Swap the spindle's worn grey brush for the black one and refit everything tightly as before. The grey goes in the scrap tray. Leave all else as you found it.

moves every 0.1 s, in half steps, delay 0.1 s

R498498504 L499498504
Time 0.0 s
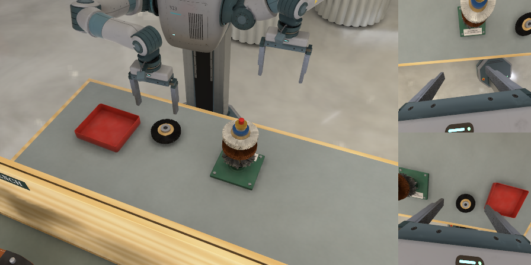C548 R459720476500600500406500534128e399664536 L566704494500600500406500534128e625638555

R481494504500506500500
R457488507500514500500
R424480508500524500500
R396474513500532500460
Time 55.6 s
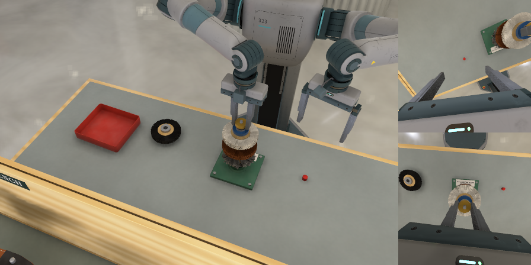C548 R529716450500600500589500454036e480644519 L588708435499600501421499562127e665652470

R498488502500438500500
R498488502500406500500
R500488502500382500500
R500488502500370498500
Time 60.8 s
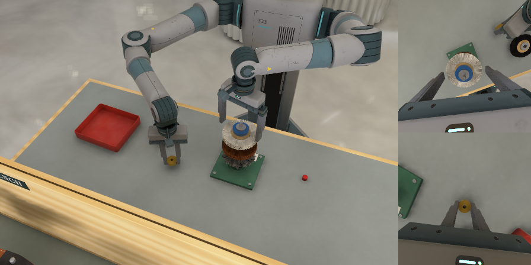C548 R469769453500600500400500499036e439694533 L529724450500600500421500562127e612654467

L502582502e498548482
L504574503e496542485
L504560501
L504538501
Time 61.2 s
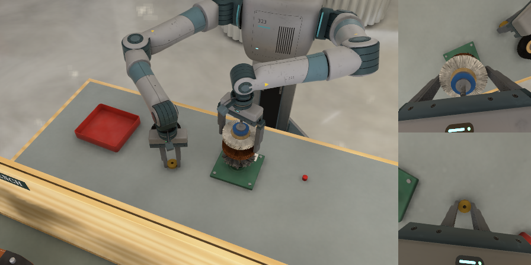C548 R469772453500600500400500499036e439697533 L529738450500600500421500562127e612661464

L504518503
hold
hold
hold
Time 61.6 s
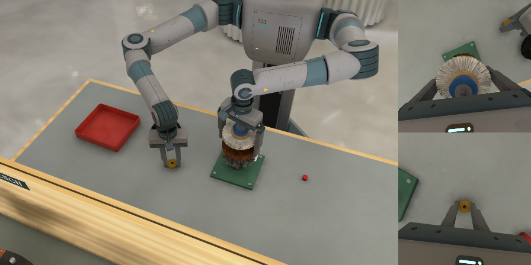C548 R469772453500600500400500499036e439697533 L529741450500600500421500562127e612663463

hold
L502498500
R504496501
R504496499
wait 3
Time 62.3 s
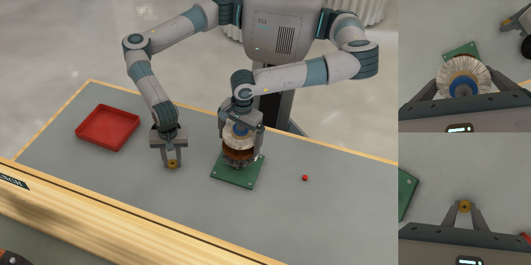C548 R469772453500600500400500499036e439697533 L529741450500600500421500562127e612663463

R504498503500500500524 L502498502500500500482
hold
hold
hold
R500498502
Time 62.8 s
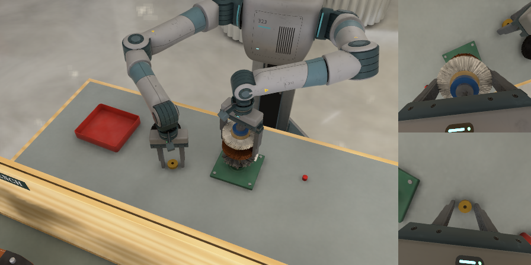C548 R470772453501600500400501499060e439697533 L529741449500600500421500562115e612663463

L499498504500500502493
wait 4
L499470504
L499440504
L499408504
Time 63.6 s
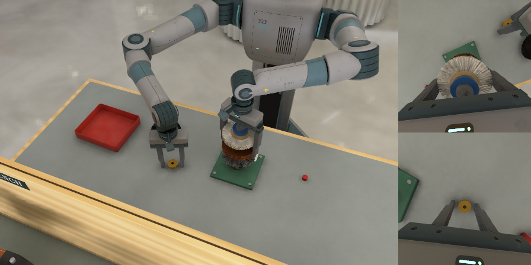C548 R469772453501600500400501499060e439697533 L529741449500600500421500562115e613663463

L499388504e493452519
L499384504500500500500e491448523
R502490502500500502540 L499378504e489450525
R504462501500500502540 L499378504e487454524
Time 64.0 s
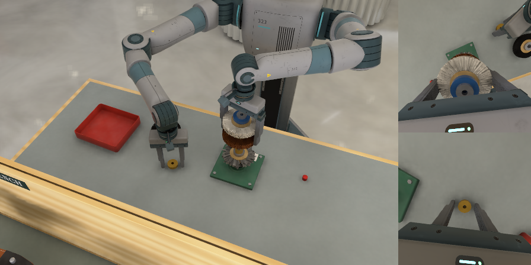C548 R469772453501600500400501499060e439697533 L529725449500600500421500562115e613656466

R506426501496500501540 L502380502e489456525
R514390498488502500532 L508386499e491458525
R521372497478506501500 L522394489e499464520
R531364498469508502500 L551424467e525480506
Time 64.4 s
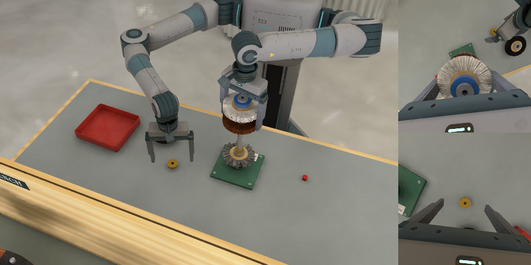C548 R470761452500600496400500500128e439692534 L529708449500600500421500562115e612648470

R540370505465510503500 L581456442e552496491
R552392533465510503500 L605482424e571510481
R564420561467510502500 L614492417e577518480
R573450587472508500500 L616492419e573516484
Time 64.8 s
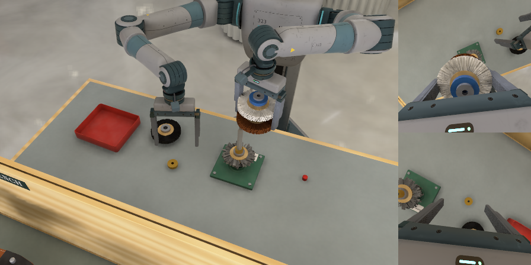C548 R477741454497597477400498505128e435683541 L541701440500600500421500562115e619646469

R579472600474506500500 L612492420e568516487
R590490597478506501500 L612492422e562516488
R601494585478506501500 L610494422e556518490
R617496556480506499500 L601494429e545518492
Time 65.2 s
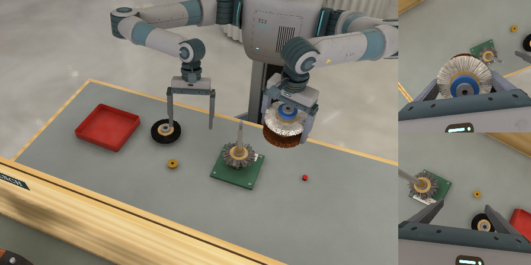C548 R489736469495592462401499510128e429680550 L560701426500600500421500562115e632648467

R628494526482504500500 L583494441e533516494
R632492492486504500500 L554492463e516510498
R630488465488502500500 Le502506498
R626488449488502500500 L508492497
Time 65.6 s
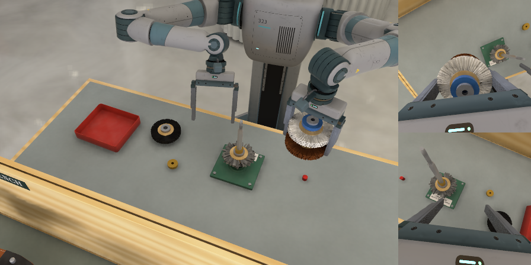C548 R510735473493588453401499513128e435677541 L573701416500600501421499562115e640651466

R617494441490502501500
R593516438492502501500
R563540436494500499500
R530562442496500499500
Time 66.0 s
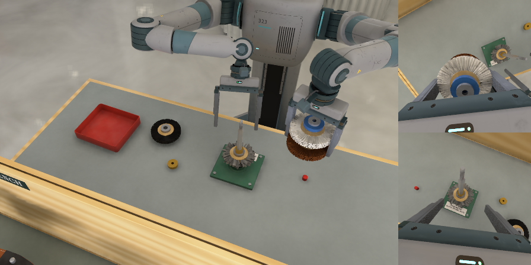C548 R528735463492585449401499515128e451675524 L573701416500600500421500562115e640651466

R507574448
R496576453
R494574457
R493564463
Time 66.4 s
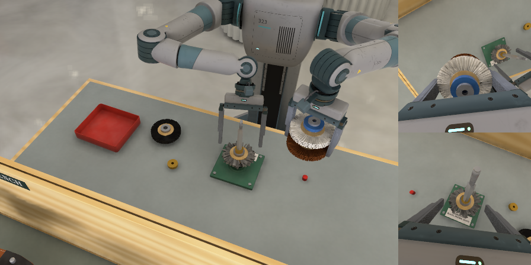C548 R530748453492585448401500514128e456683518 L573701416500600500421500562115e640651466

R494552469 L501490504
R497532481
hold
hold
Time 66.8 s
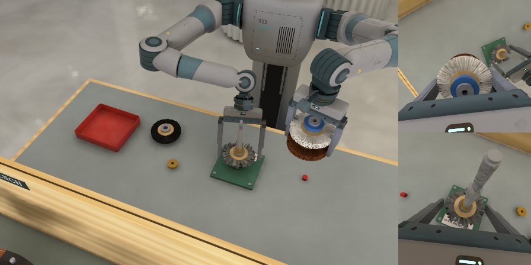C548 R529756448492585448401500514128e457690516 L573701416500600500421500562115e640651466

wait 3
R497498504
R495498505 L499492506
hold
hold
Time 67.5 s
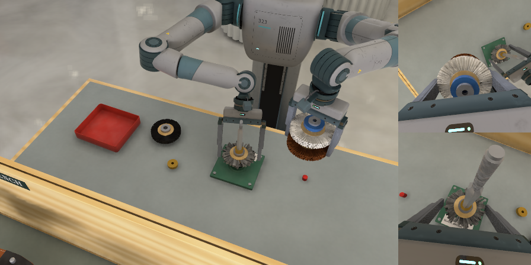C548 R529756448492585448401500514128e457691516 L573701416500600500421500562115e640651466

hold
hold
R500498502500500500482
hold
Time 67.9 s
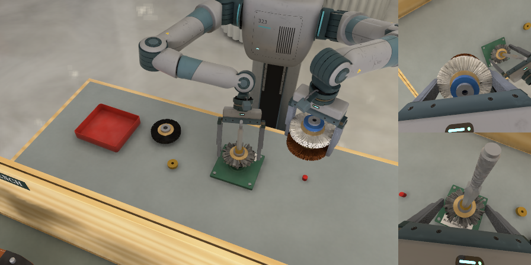C548 R529756448492585448401500514127e456691517 L573701416500600500421500562115e640651466

hold
hold
R500496502500500500493
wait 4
R499466504
R499434504
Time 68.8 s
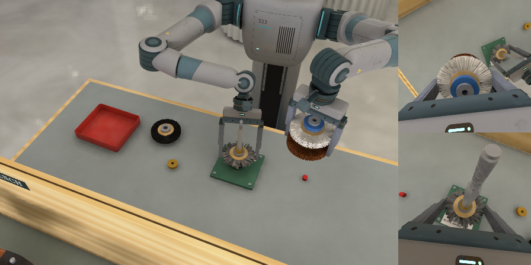C548 R529756448492585448401500514116e457691517 L573701416500600500421500562115e640651466

R500398502
R499380504
R499374504
R499372504
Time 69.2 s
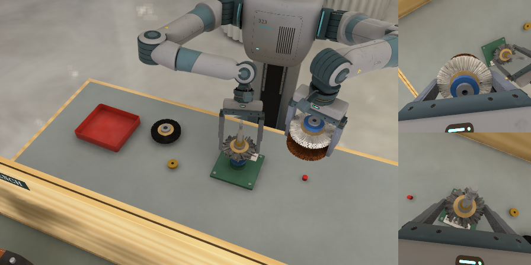C548 R529744448492585448401500514116e457683518 L573701416500600500421500562115e641651466

R499374504
R499374504
R499374504
R497376506
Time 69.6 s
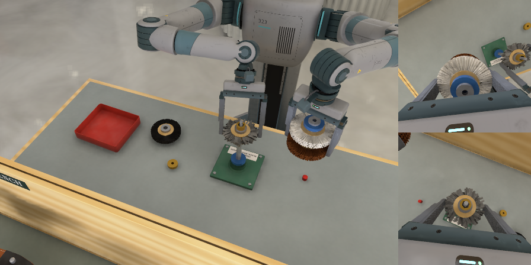C548 R529724448492585448401500514116e458671520 L573701416500600500421500562115e641651466

R478388511498502500500
R455406522498504500500e476456539
R418440535498506500500e446478557
R388468549498508500500e423498572
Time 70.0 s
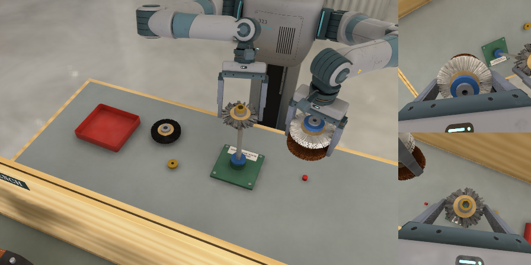C548 R526706449492585448401500515116e457661524 L573701416500600500421500562115e641651466

R369494557500510500500e408522582
R363510558500512500500e407532588
R363524558500512500500e413538591
R367534556500514500500e417546592
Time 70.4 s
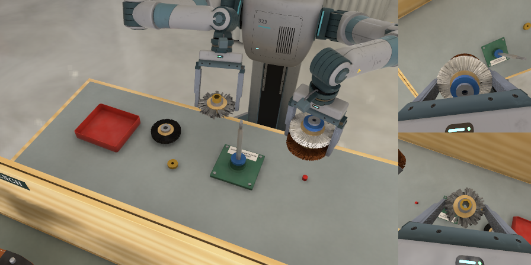C548 R507703457490585448402500520116e444662537 L573701416500600500421500562115e641651466

R371544555500514500500e423550592
R373552555500514500500e431552593
R376556554500514502500
R376558554500514502500
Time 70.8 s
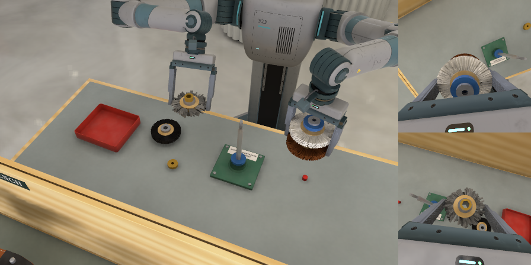C548 R485710465486585449404501527116e430670553 L573701416500600500421500562115e641651466

R376558554500516502500
R376560554502516500500
R378558554500516500500
R378558554500516500500
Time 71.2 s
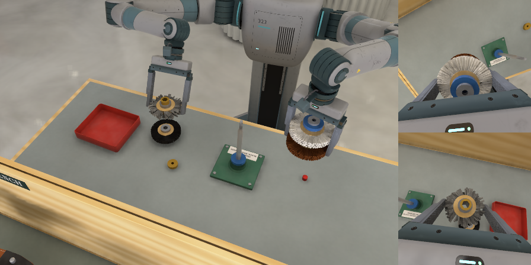C548 R464721474481585450406500535116e421679570 L573701416500600500421500562115e640651466

R378558554500516502500e472542601
R376558554500514502500e481538594
R378558554500514500500e485536593
R378558554500514500500e490534585
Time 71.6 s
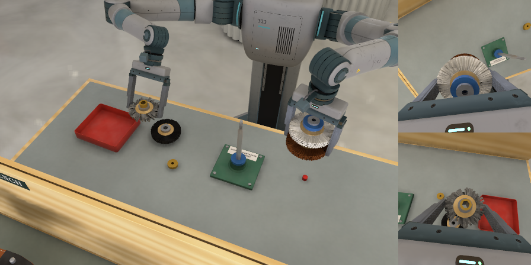C548 R443731482477585452410500543116e416687587 L573701416500600500421500562115e640651466

R378556554500516500500
R378558554500516502500
R378558554500516502500
R382558552500514502500
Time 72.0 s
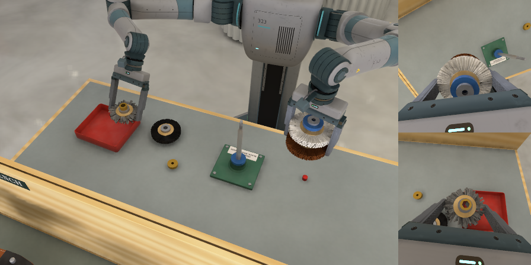C548 R422742490474585454414501550116e414692602 L573701416500600500421500562115e640651466

R403558543500512502500
R431556533
R463538519500506502500
hold
